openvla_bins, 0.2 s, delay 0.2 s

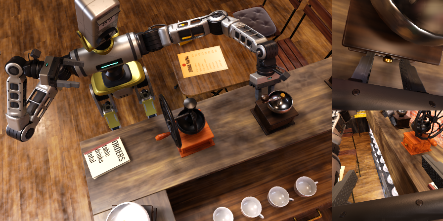R -320 -134 1007, 98 9 20, 7 72 -69, 110. L 390 -41 1097, 14 84 52, -93 29 -21, 43. Camera 2094, -9 -50 -86

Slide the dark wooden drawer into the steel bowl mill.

128 128 128 128 128 128 255 120 105 126 128 128 128 149
